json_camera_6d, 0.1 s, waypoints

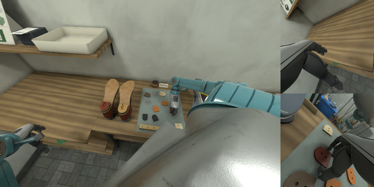R 244 127 715, 0 65 76, -20 74 -64, 39, tips 15 10 115, 15 84 116, 6 43 75. L -426 200 412, 0 65 76, 67 56 -48, 96, tips 15 12 123, 21 -106 124, 4 -106 125. Base. Head -42 49. Camera 629, 0 -65 -76
{"right": {"position": [0.244, 0.127, 0.715], "rotation": [0.981, 0.150, -0.126, -0.196, 0.741, -0.642], "gripper": 0.039, "thumb": [0.015, 0.010, 0.115], "index": [0.015, 0.084, 0.116], "middle": [0.006, 0.043, 0.075]}, "left": {"position": [-0.426, 0.200, 0.412], "rotation": [0.739, -0.510, 0.440, 0.674, 0.560, -0.482], "gripper": 0.096, "thumb": [0.015, 0.012, 0.123], "index": [0.021, -0.106, 0.124], "middle": [0.004, -0.106, 0.125]}, "base": [0.000, 0.000, 0.000], "head": [-0.739, 0.859]}

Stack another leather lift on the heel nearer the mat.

{"right": {"position": [0.245, 0.134, 0.724], "rotation": [0.981, 0.150, -0.127, -0.196, 0.739, -0.645], "gripper": 0.033, "thumb": [0.016, 0.014, 0.108], "index": [0.016, 0.079, 0.109], "middle": [0.006, 0.043, 0.075]}, "left": {"position": [-0.426, 0.201, 0.413], "rotation": [0.739, -0.510, 0.440, 0.674, 0.559, -0.483], "gripper": 0.096, "thumb": [0.015, 0.012, 0.123], "index": [0.021, -0.106, 0.124], "middle": [0.004, -0.106, 0.125]}, "base": [0.000, 0.000, 0.000], "head": [-0.737, 0.859]}
